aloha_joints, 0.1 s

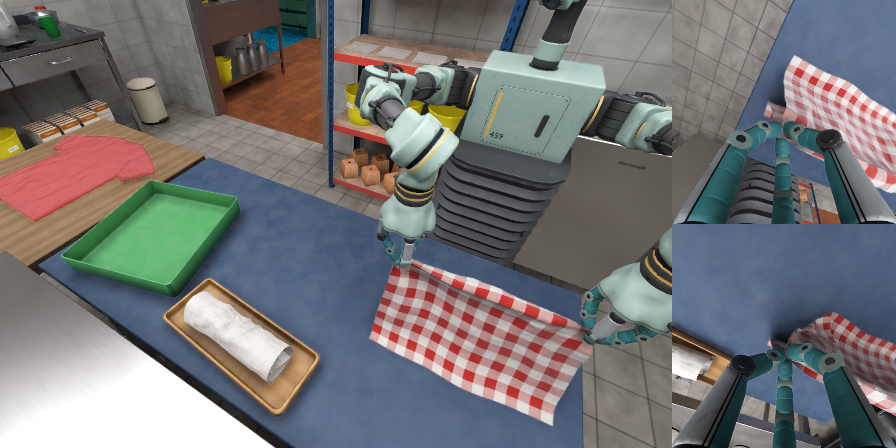R joints 104 17 -97 59 -116 116 94, 622 -134 180, 0 0 -100, 1 100 0, 3, tips 0 -5 147, 10 7 148, -9 7 147. L joints 103 25 -94 61 -121 119 -34, 621 199 181, 0 0 -100, 86 -51 0, 4, tips 0 8 147, 7 -6 148, -11 -8 147. Torso joints 304. Base. Camera 1029 -55 647, -63 -34 -70, -48 88 1
[1.793, 0.430, -1.635, 1.073, -2.113, 2.077, -0.593, 0.03, 0.000, 0.008, 0.147, 0.007, -0.006, 0.148, -0.011, -0.008, 0.147, 1.813, 0.299, -1.688, 1.028, -2.027, 2.017, 1.635, 0.02, 0.000, -0.005, 0.147, 0.010, 0.007, 0.148, -0.009, 0.007, 0.147, 0.304, 0.000, 0.000, 0.000]

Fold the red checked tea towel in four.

[1.906, 0.503, -1.640, 1.253, -2.084, 2.187, -0.539, 0.02, 0.000, -0.008, 0.139, -0.012, 0.007, 0.135, 0.006, 0.003, 0.136, 1.919, 0.371, -1.672, 1.212, -1.997, 2.117, 1.702, 0.03, 0.000, 0.010, 0.139, -0.008, -0.005, 0.135, 0.008, -0.004, 0.136, 0.304, 0.000, 0.000, 0.000]
